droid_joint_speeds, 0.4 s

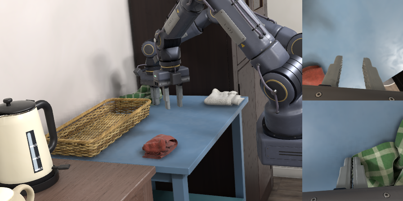R joints 3 63 -1 49 -21 66 -69, 656 -246 794, 2 0 -100, 96 -28 2, 2. L joints -20 38 5 97 -26 56 -4, 456 56 877, 1 0 -100, -70 -71 0, 33. Torso joints 449. Base. Camera -159 1558 1337, 41 -88 -26, -91 -39 -10

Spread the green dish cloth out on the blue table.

[-0.03, -0.10, 0.00, 0.13, 0.00, -0.02, 0.03, 0.95, 0.00, 0.00, 0.00, 0.01, 0.00, 0.00, 0.00, 0.70, 0.000, 0.000, 0.000, 0.000]
